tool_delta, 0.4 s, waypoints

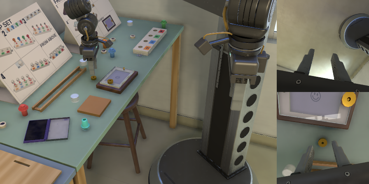R -213 726 1223, 0 100 0, -8 0 -100, 42. L 203 430 585, 0 100 0, 18 0 98, 40. Base. Camera 781, -1 57 82, 100 3 0

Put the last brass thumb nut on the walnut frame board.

R497497502499499474500 L500500500 B500500500
